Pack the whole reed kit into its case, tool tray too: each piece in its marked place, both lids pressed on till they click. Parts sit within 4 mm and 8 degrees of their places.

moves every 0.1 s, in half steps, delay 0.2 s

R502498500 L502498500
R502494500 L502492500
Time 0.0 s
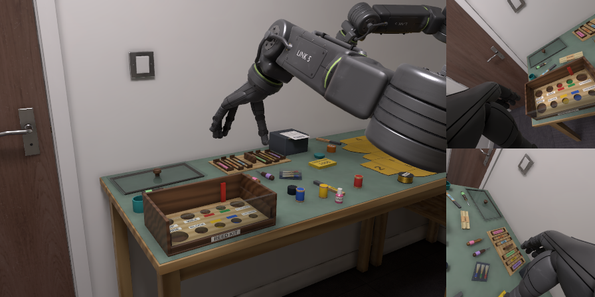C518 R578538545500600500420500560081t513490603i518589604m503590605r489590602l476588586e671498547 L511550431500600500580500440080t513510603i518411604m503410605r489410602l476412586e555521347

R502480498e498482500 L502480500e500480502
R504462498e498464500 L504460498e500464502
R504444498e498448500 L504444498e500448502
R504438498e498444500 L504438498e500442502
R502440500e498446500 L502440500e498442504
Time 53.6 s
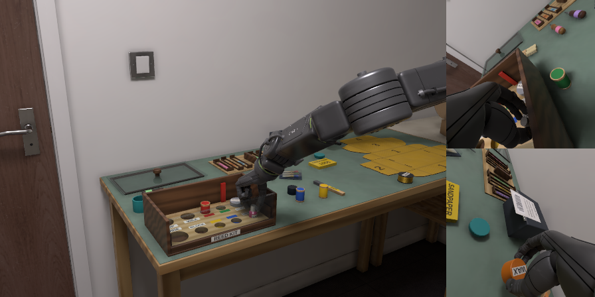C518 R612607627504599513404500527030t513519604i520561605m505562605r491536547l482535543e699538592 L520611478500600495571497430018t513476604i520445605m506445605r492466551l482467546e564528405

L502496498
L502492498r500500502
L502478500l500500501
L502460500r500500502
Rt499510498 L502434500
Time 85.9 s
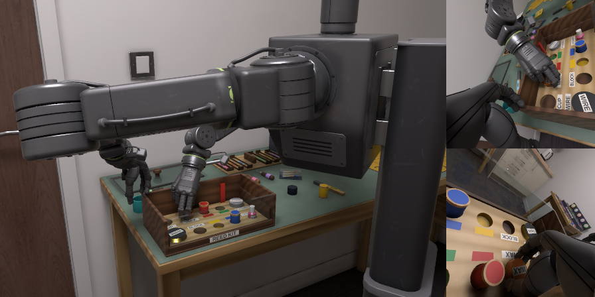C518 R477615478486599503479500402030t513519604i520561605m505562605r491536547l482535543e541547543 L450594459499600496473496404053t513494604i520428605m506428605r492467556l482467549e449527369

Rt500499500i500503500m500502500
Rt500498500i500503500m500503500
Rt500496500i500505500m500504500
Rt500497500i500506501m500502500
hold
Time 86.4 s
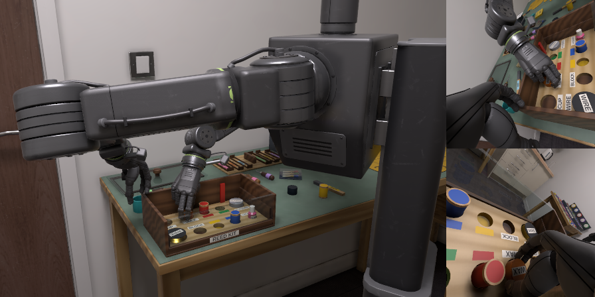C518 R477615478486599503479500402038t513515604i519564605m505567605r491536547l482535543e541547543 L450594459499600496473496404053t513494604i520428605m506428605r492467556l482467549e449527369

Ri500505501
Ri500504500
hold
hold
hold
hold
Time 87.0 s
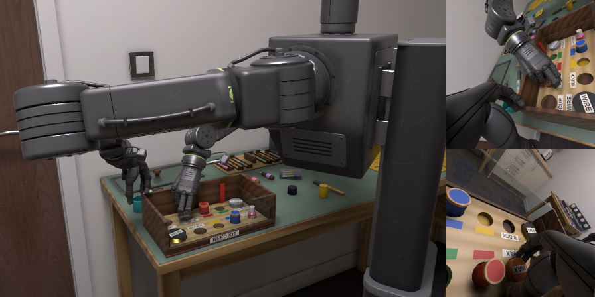C518 R477615478486599503479500402041t513514604i519568605m505567605r491536547l482535543e541547543 L450594459499600496473496404053t513494604i520428605m506428605r492467556l482467549e449527369

R502496498i500501500
R502488498
R502470500t500499500i500499500
R502448500i500498500r500499504l500500502
R502414500t500498500r500499503l500498504
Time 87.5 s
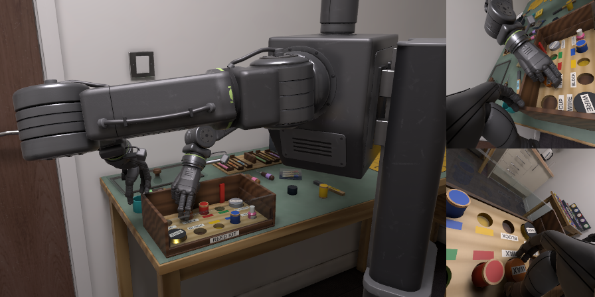C518 R477613478486599503479500402041t513514604i519569605m505567605r491536547l482535543e541547543 L450594459499600496473496404053t513494604i520428605m506428605r492467556l482467549e449527369

R502390500500502500500i501499500r500498506l500499503
R497386508500516500500r500499504l501499504e506440521
R494404520500534498500r500499504l501499503e512442521
R488440529498556496500
R485474539496572496500
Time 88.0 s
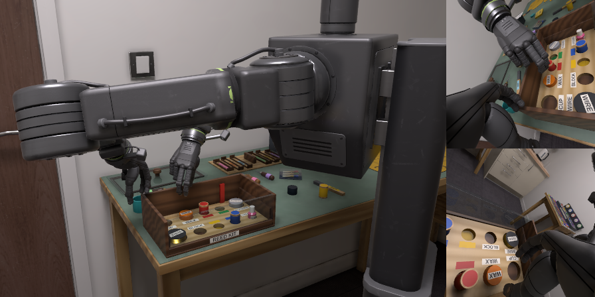C518 R477593479487599504472500404042t513512604i520567605m505567605r491534554l482533548e543536547 L450594459499600496473496404053t513494604i520428605m506428605r492467556l482467549e449527369

R482496543496582496500l500500501
R482504545496586496500
R482508545496586496500
R482510545494586498500
R482516545494586498500
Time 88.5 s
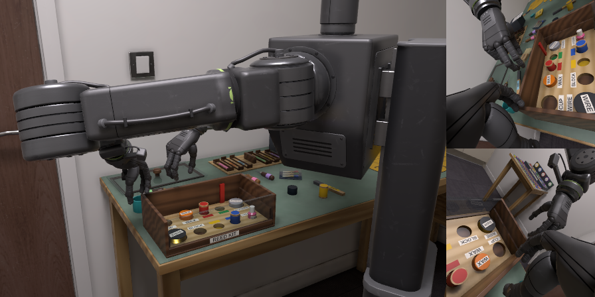C518 R473591488494600508424501435042t513512604i520567605m505567605r491533555l482533550e548535550 L450594459499600496473496404053t513494604i520428605m506428605r492467556l482467549e449527369

R482522545496586500500
R482530545496586500500
R482536547496586500500e489540483
R482538547494586499500e486538481
R484540547496586502500e480538476
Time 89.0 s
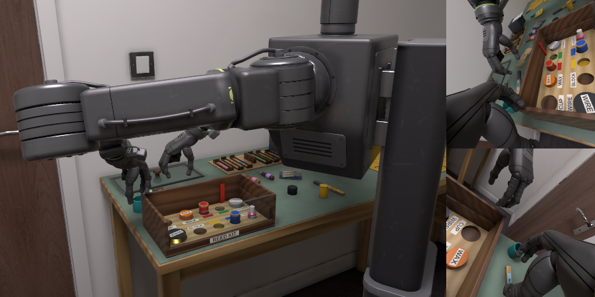C518 R469596498500600505400500492042t513512604i520567605m505567605r491533555l482533550e549543548 L450594459499600496473496404053t513494604i520428605m506428605r492467556l482467549e449527369

R484540545496586502500e476538474
R484540545496584502500e466522475
R485536539496578502500e458500478
R487532535498566502500e455486482
R492520523500544502500e467486487
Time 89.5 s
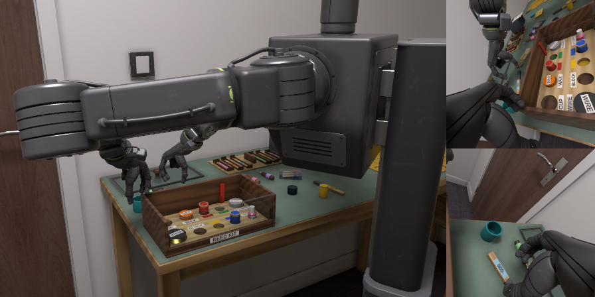C518 R465604508501600500414501551042t513512604i520567605m505567605r491533555l482533550e544548544 L450594459499600496473496404053t513494604i520428605m506428605r492467556l482467549e449527369

hold
hold
hold
hold
hold
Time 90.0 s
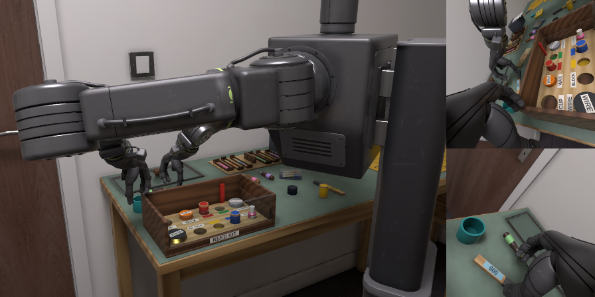C518 R464607511500600500426500567042t513512604i520567605m505567605r491533555l482533550e540546542 L450594459499600496473496404053t513494604i520428605m506428605r492467556l482467549e449527369

R502518500t500505500i500495500m500495500e494498498
R502538500e490498495
R502550502t500505500i500495500m500495500e491504493
R502548502t500504500i500495500m500495500e495512492
R502542500t500501500i500498500m500499500e497518490
R502536500t500504499i499497499m500498499e499518490
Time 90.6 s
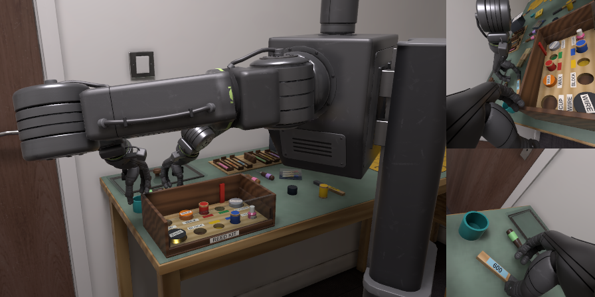C518 R464613511500600500425500567032t513517604i520562605m505561605r491533555l482533550e538547541 L450594459499600496473496404053t513494604i520428605m506428605r492467556l482467549e449527369

R504524498t500501500i500499500m500499500e499512494
R502512500t500503500i500498500m500498500
Rt500507499i500496500m500496500r500501499l500500499
Rt500501500i500500501m500499500r500500501l501500500
Ri500501500m500501500r500500501
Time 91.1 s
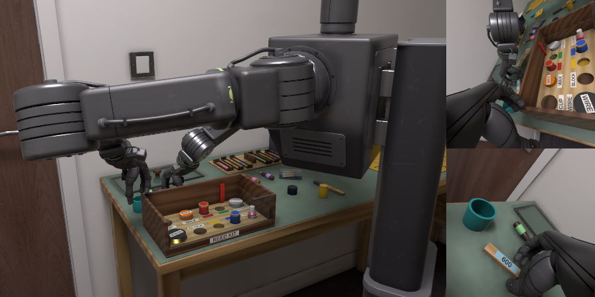C518 R464619511500600500425500567025t513520604i520558605m505558605r491533555l482533550e538549540 L450594459499600496473496404053t513494604i520428605m506428605r492467556l482467549e449527369

Rl500500501
Rt500503500i500494499m500496500
R502500500i500495500
Rt500504500
Rt500503500i500496500m500495500
Rt500503500i500495500
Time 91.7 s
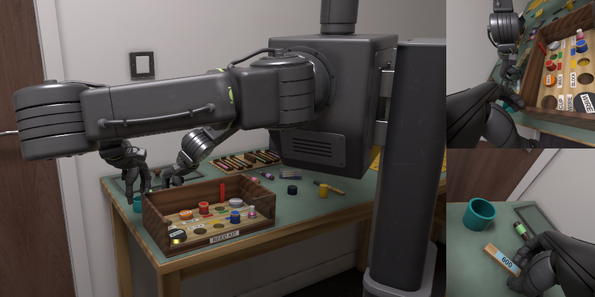C518 R464619511500600500425500567017t513524604i520553605m505554605r492534556l482533550e538549540 L450594459499600496473496404053t513494604i520428605m506428605r492467556l482467549e449527369

Rt499503500i500495500m500495500
R502494498t499500500i499500500m500499500
R502486498t500506499i499498499m500498499r500500499l501500499
R502472500t502512496i499496498m500496497r500500497l501500498
R504458502t502515495i499494498m500494497
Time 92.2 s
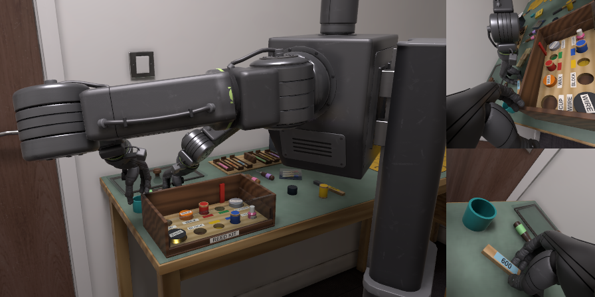C518 R464619511500600500425500567012t512525605i520550606m505550606r492534556l482533550e538549540 L450594459499600496473496404053t513494604i520428605m506428605r492467556l482467549e449527369

R514452519500492500500t502513495l501500498
R534454547500478500500t501513496i499492498m499493498r500500498l501500498
R554464579500464500500i499491497m499493497r500500498e591450562
R568478598498456502500r500500498l500500498e613448562
R573490607498452502500
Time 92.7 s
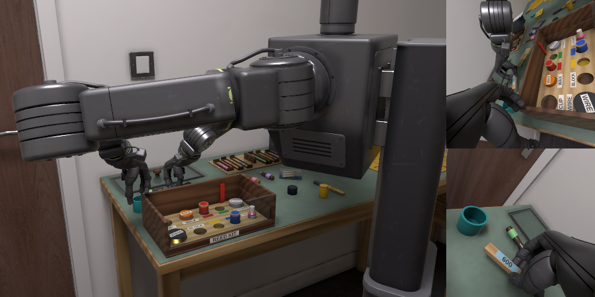C518 R467611516500600500421500561009t513528604i520550606m505550605r492533552l483533547e546543547 L450594459499600496473496404053t513494604i520428605m506428605r492467556l482467549e449527369

R575498607498452500500i499493497r500500498l500500498
R575500609500452500500
R575500609500452500500
R575500609500450500500t501514495i499493498m500494498r500501498l500501499e583450513
R575500607500450500500
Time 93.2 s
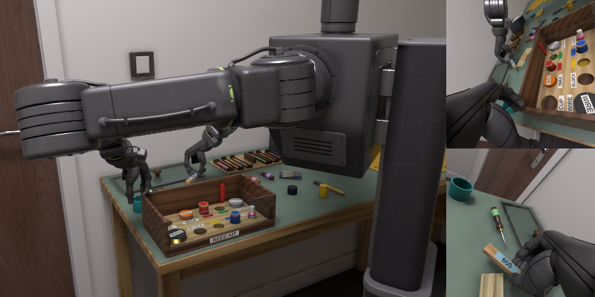C518 R482609538500600500405500530009t513527604i520549605m505549605r492533550l482533545e571533555 L450594459499600496473496404053t513494604i520428605m506428605r492467556l482467549e449527369

R571498604500452500500
R568498602500456502500
R564496602500458502500
R566498602500456502500m499493497r500501499l500501499
R568498602500452500500
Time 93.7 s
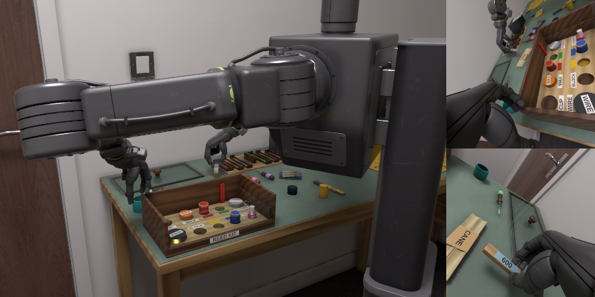C518 R497610561501600499400501496009t513528604i520550605m506550605r492534548l482534544e584526556 L450594459499600496473496404053t513494604i520428605m506428605r492467556l482467549e449527369

R572498602500448502500
R570496600500450502500
R565496592500454502500
R552498575500464502500t502513496r499501499
R532498545502476500500
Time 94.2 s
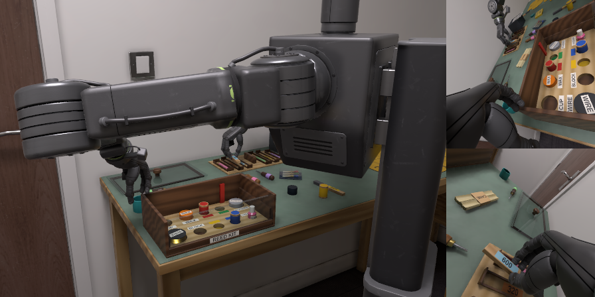C518 R512610583501600499407500463009t513528604i520550605m505550605r492535547l482535543e585533555 L450594460499600496473496404053t513494604i520428605m506428605r492467556l482467549e449527369

hold
hold
R502498498
hold
hold
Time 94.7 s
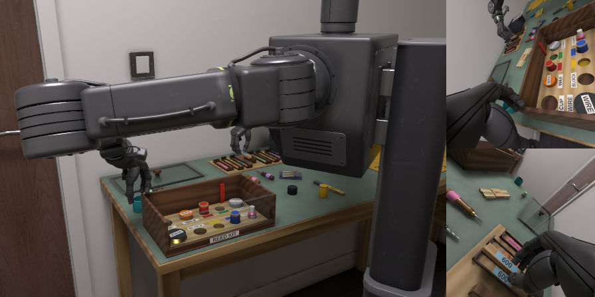C518 R517610591500600499413500450009t513527604i520549605m505549605r491536547l482535543e581535555 L450594460499600496473496404053t513494604i520428605m506428605r492467556l482467549e449527369

hold
hold
R500498496
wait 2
R500510496508498505500
R499524494513496509500
R501532492513496509500
R503532492
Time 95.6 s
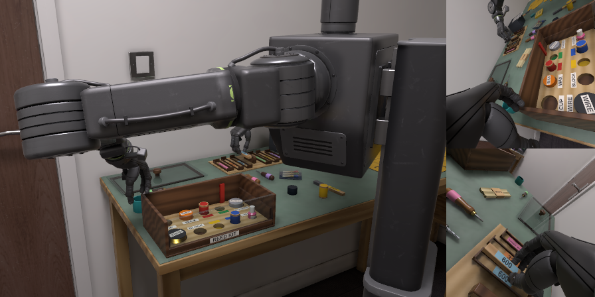C518 R517611591499600502413500450009t513527604i520549605m505549605r491536547l482535543e582535555 L450594460499600496473496404053t513494604i520428605m506428605r492467556l482467549e449527369

R502526494504500502500
R500518496
R498510496
R496504496
hold
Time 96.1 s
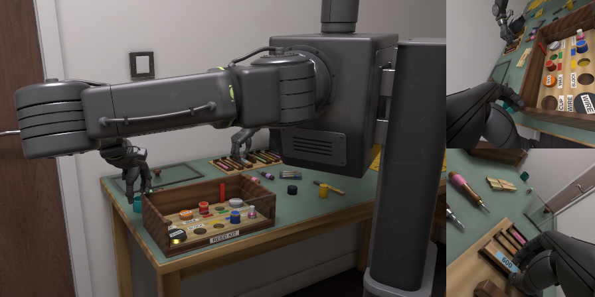C518 R517617590496600507414500449009t513527604i520549605m505549605r491536547l482535543e582538554 L450594460499600496473496404053t513494604i520428605m506428605r492467556l482467549e449527369

R500498498
hold
hold
R504498498t500507498i499496499m500497499
Rt499500500i500499500m500499500
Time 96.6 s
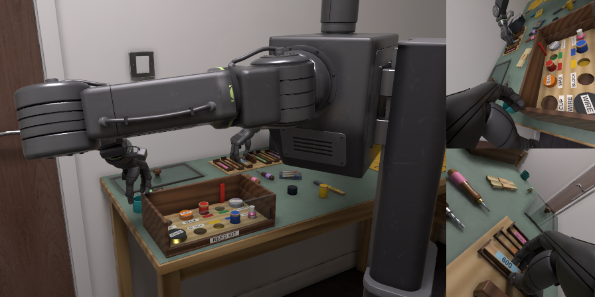C518 R517617590496600507414500449009t513527604i520549605m505549605r491536547l482535543e582538554 L450594460499600496473496404053t513494604i520428605m506428605r492467556l482467549e449527369

Rt500499500i500501500m500501500
Rt500499500i500502500m500502500
Rt500498500i500503500m500503500
Rt500498500i500503500m500503500
R502494496t500492500i500509500m500509500r500500502l500499503
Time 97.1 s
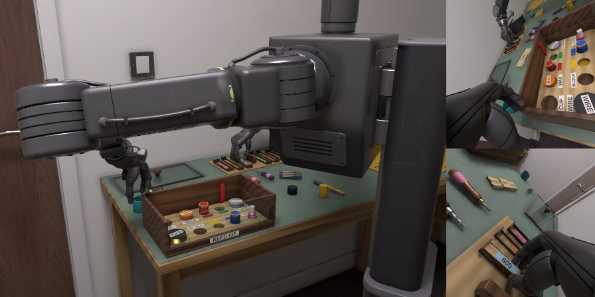C518 R517617590496600507414500449014t513525604i520552606m505552606r491536547l482535543e582538554 L450594460499600496473496404053t513494604i520428605m506428605r492467556l482467549e449527369

R502486496t500494500r500499503
R500470498r500498506l501498505
R499454494t500498500r500499503
R502440472498500500500l500500502e538460501
R511436445r500500502l500500501e554454503
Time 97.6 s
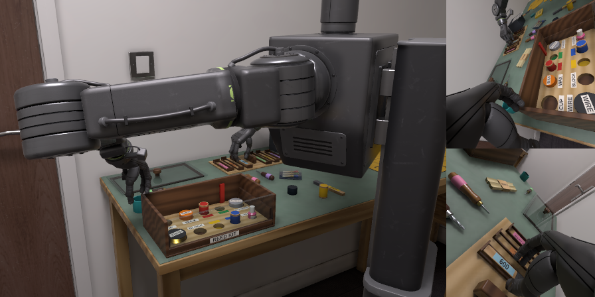C518 R517614590496600507414500449030t513518604i520561606m505560606r491534552l482533548e584536555 L450594460499600496473496404053t513494604i520428605m506428605r492467556l482467549e449527369

R519454413496500498500l500500502
R525476390494498498500
R528494378494498498500r500500502
R527498374494498498500
R527500372492498497500
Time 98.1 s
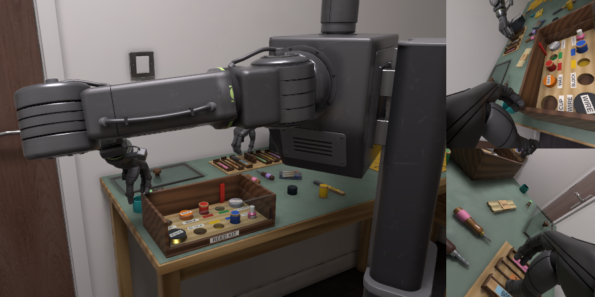C518 R521606573497600505414500449030t513518605i520561606m505561606r491534554l482533550e598528553 L450594459499600496473496404053t513494604i520428605m506428605r492467556l482467549e449527369

R527502374492498497500
R526502384492498497500
R521502399494500498500
R514500431
hold
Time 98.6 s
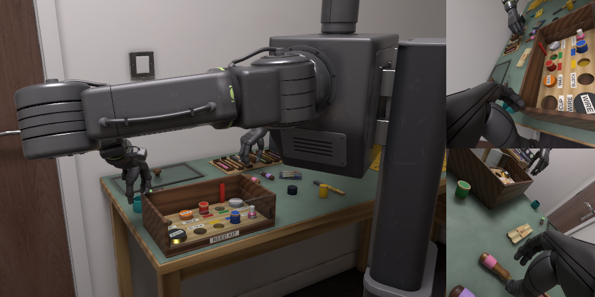C518 R526606549499600501415500448030t513518605i520561606m505561606r491534555l482533550e608526550 L450594459499600496473496404053t513494604i520428605m506428605r492467556l482467549e449527369

hold
hold
hold
R502522500
R502542502500498498500
R502556502
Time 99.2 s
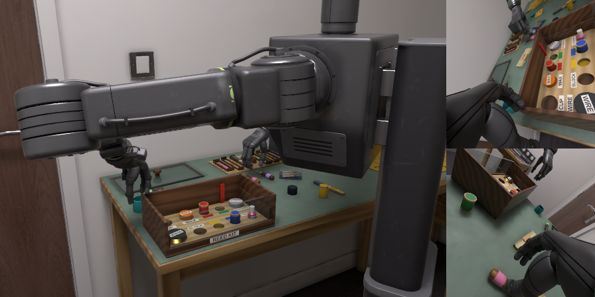C518 R527606544500600500415500448030t513518605i520561606m505561606r491534555l482533550e609526550 L450594460499600496473496404053t513494604i520428605m506428605r492467556l482467549e449527369

R502552502
R502544500
R502536498
hold
R500510496
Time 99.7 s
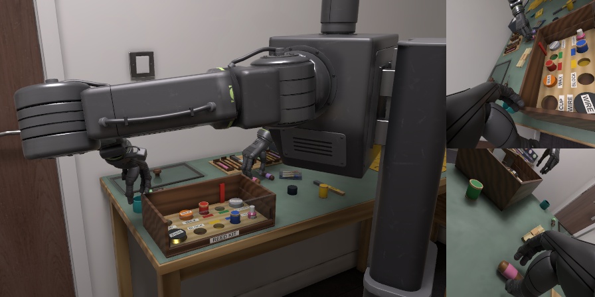C518 R527617545501600500415500447030t513518605i520561606m505561606r491534555l482533550e604529551 L450594460499600496473496404053t513494604i520428605m506428605r492467556l482467549e449527369

R500502498
hold
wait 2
R502500498t500506500i500494500m500494500
Rt500511500m500489500
Ri500494500m500494500
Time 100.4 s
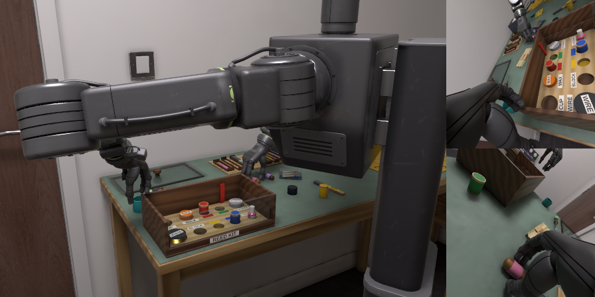C518 R527619545501600500415500447030t513518605i520561606m505560606r491534555l482533550e603530552 L450594459499600496473496404053t513494604i520428605m506428605r492467556l482467549e449527369

R500500498t500504500i500493500m500494500
Ri499497499m500497498
R500498498t500507497i499496498m500494497r500500499l501500499
R502490498t501515495i499495498m499493497r500500497l501500498
R502480498t502516494i499495498
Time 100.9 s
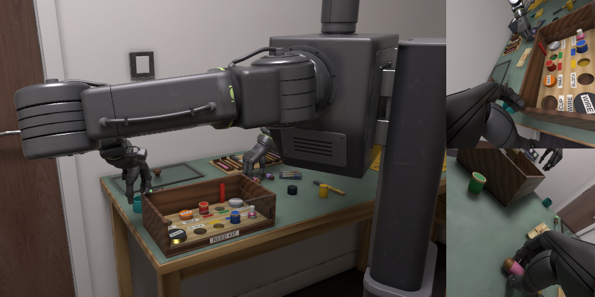C518 R527619545501600500415500447016t513524605i520553606m506552605r491534555l482533550e603530552 L450594459499600496473496404053t513494604i520428605m506428605r492467556l482467549e449527369

R500468500i499494498l501500498
R496460504t501514496i499493498m500492497r500500498l501500498
R477456530500502502500i499492498r500500498
R457460557r500500498l500500498
R439472581500502500500e446506518
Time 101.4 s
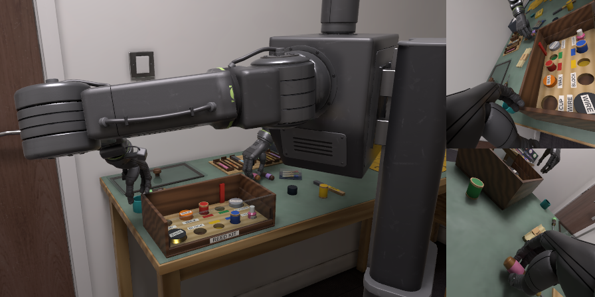C518 R526614546501600500415500447014t513527604i520554605m505552606r491534552l483533547e605528551 L450594459499600496473496404053t513494604i520428605m506428605r492467556l482467549e449527369

R430486592500502500500i499493498r500500498l500500498e424512522
R428494596
R428498594502504500500
R434500587r500501498l500501499
R446502574
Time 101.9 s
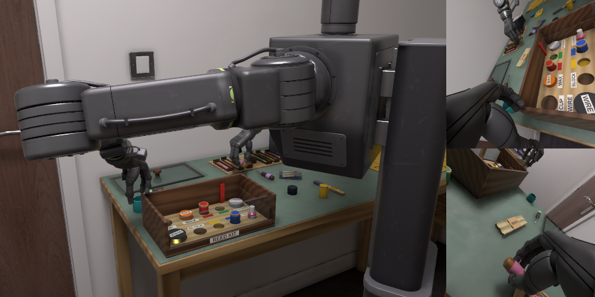C518 R513610564500600499414500449014t513526604i520553605m506551605r492534549l482533544e590531555 L450594460499600496473496404053t513494604i520428605m506428605r492467556l482467549e449527369

R464502547502502502500
hold
hold
hold
R502498498
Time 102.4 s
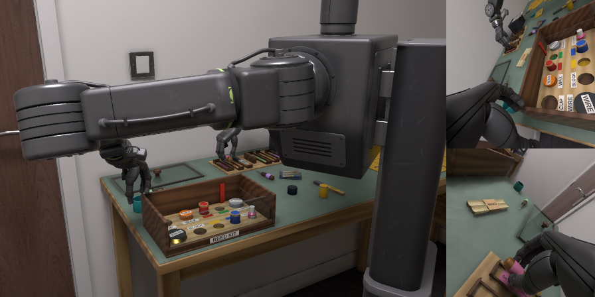C518 R504611576500600499413499450014t513526604i520553605m506551605r492535547l482534544e580534555 L450594460499600496473496404053t513494604i520428605m506428605r492467556l482467549e449527369

hold
R500504498504498500500
R500512496512496505500
R500518496514494505500
R502522498
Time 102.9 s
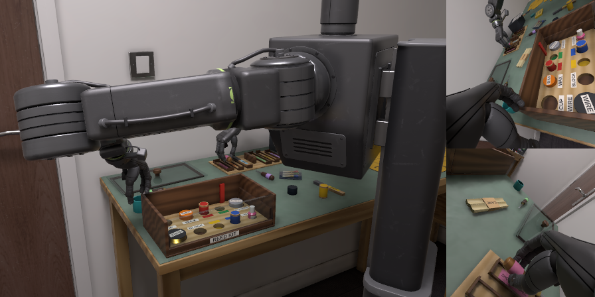C518 R504612576499600502414500449014t513526604i520553605m506551605r492535547l482534544e580534555 L450594460499600496473496404053t513494604i520428605m506428605r492467556l482467549e449527369

R500522498
R500522498
R500516498
hold
hold
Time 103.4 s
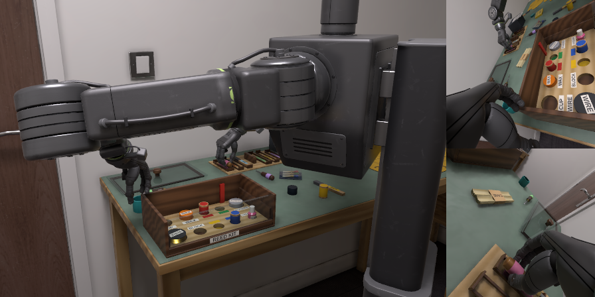C518 R504616576497600506415501448014t513526604i520553605m506551605r492535547l482534544e580537555 L450594460499600496473496404053t513494604i520428605m506428605r492467556l482467549e449527369

hold
Rt500511497i500495499m499494498r500501500l500501499
Rt500504499i500498499m500498499l500501500
Rt500499500i500501500m500501500r500499500l500500501
Rt500499500r500499500l500499501
Rt500498500i500502500m500502500l500499500
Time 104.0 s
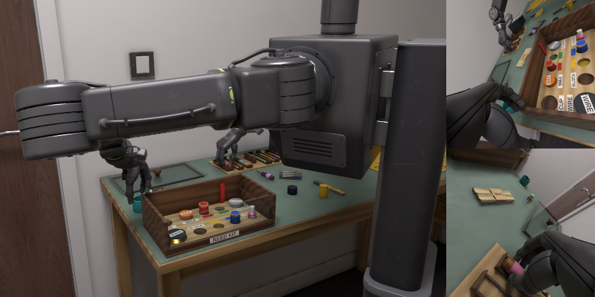C518 R504617576497600506415501448016t513525605i520554605m506552606r492535548l482535543e580537555 L450594460499600496473496404053t513494604i520428605m506428605r492467556l482467549e449527369

Rt500498500i500503500m500502500
Rt500495500i500506500m500507500r500500501l501500501
Rt500495500m500507500l501499502
Rr500500504l501499504
hold
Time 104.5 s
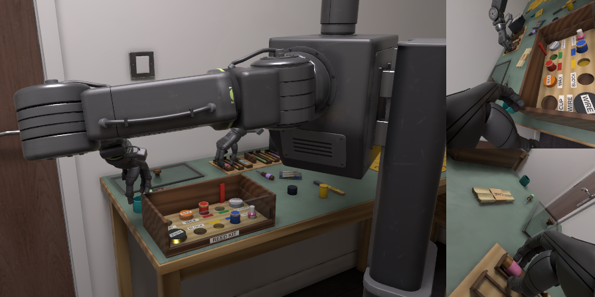C518 R504617576497600506415501448026t512520605i520559605m506559606r492534548l482534545e580537555 L450594459499600496473496404053t513494604i520428605m506428605r492467556l482467549e449527369

hold
Rr500500502l500500501
R500500498l500500502
Rr500500502
hold
Rm500500499r500500502l500500501
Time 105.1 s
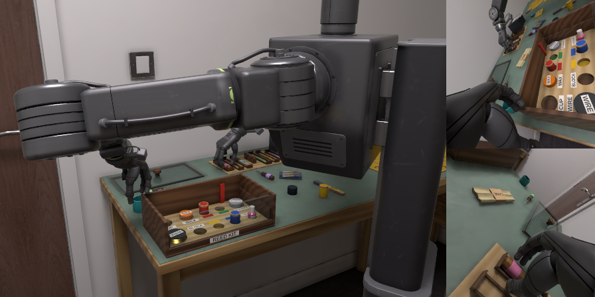C518 R504617576497600506415501448030t512518605i520560605m506561606r492534553l482533549e579537555 L450594459499600496473496404053t513494604i520428605m506428605r492467556l482467549e449527369

hold
R502494498
R502486498
R502466496
R507450493
R534444475e550460502
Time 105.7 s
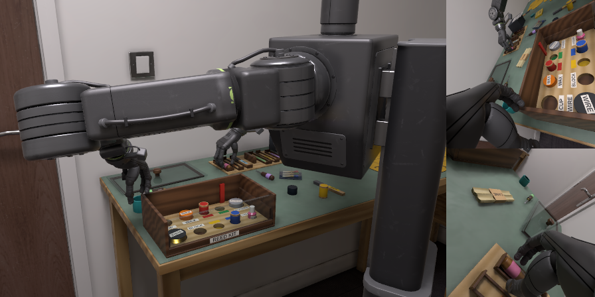C518 R504615576497600506415501448030t512518605i520560605m506561605r492534555l482533550e580536555 L450594460499600496473496404053t513494604i520428605m506428605r492467556l482467549e449527369

R568450456
R598466438502500502500
R613484427
R619494422
R617498422
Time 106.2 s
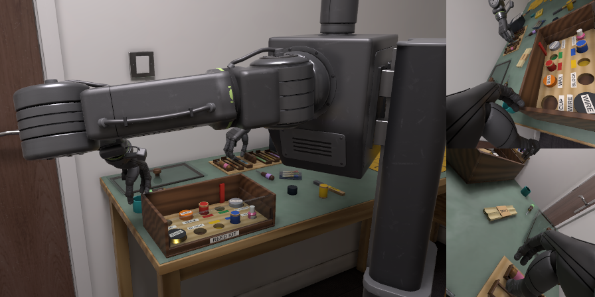C518 R518606567496600508415501448030t512518605i520561605m506561605r492534555l482533550e598528553 L450594459499600496473496404053t513494604i520428605m506428605r492467556l482467549e449527369

R609500427
R594500438500500500500
R564500457
hold
R511498491498500500500
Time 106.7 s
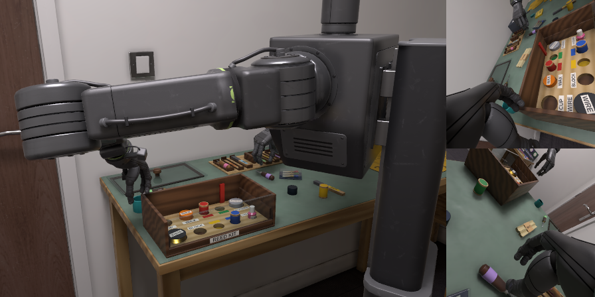C518 R539606553496600508415501448030t512518605i520561605m506561605r492534555l482533550e618522545 L450594459499600496473496404053t513494604i520428605m506428605r492467556l482467549e449527369

hold
hold
hold
R500522500
R500542502
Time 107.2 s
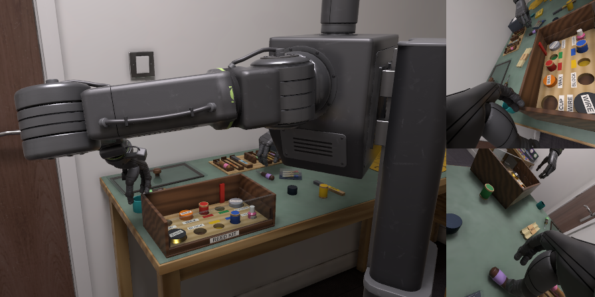C518 R540606552496600507415500448030t512518605i520561605m506561605r492534555l482533550e619522544 L450594460499600496473496404053t513494604i520428605m506428605r492467556l482467549e449527369

R500554502
R502552500
R500544498
R502536496
R502522498
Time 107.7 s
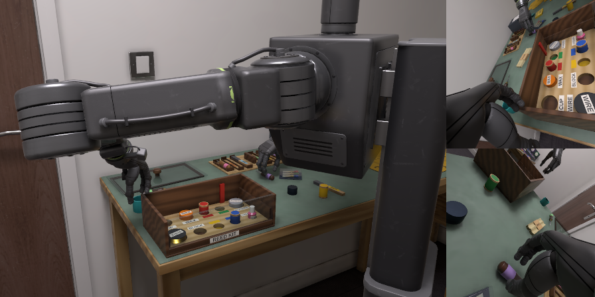C518 R540616553496600507415500448030t512518605i520561605m506561605r492534555l482533550e614525547 L450594460499600496473496404053t513494604i520428605m506428605r492467556l482467549e449527369

hold
hold
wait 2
R500500498t500506500i500494500m500495500
Rt500511500i500489500m500489500
Rt500505500i500495500m500496500
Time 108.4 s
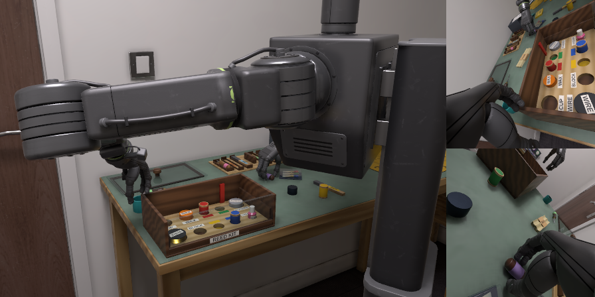C518 R540619553496600507415500448030t512519605i520560605m506561605r492534555l482533550e612526548 L450594460499600496473496404053t513494604i520428605m506428605r492467556l482467549e449527369

Rt501506498i499497499m500498499l500500499
Rt501511496i499495498m499497498r500500498l501500498
Rt502515495i499493498m499494498
R502490498t501513496r500500498l501500498
R502480498i499492498m500494498r500500498l501500498
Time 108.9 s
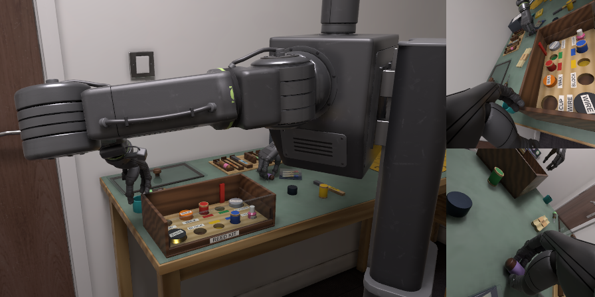C518 R540619553496600507415500448015t513527604i520554605m505554604r492534554l482533549e612526548 L450594460499600496473496404053t513494604i520428605m506428605r492467556l482467549e449527369

R502464498r500500498
R502450502r500500498l500500498
R509440533500502502500r500500498l500500498
R520436568
R531446603r500500498l500501498
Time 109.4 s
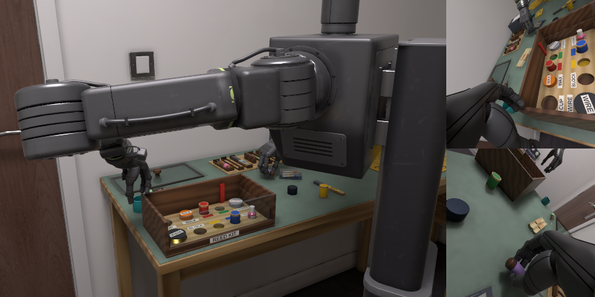C518 R540613553496600508415500448014t512527604i520553605m505554605r492534551l483533546e616523546 L450594460499600496473496404053t513494604i520428605m506428605r492467556l482467549e449527369

R536458621500502500500
R539470630
R539472634r499501499l500501499
R541474634502502500500
R541472632
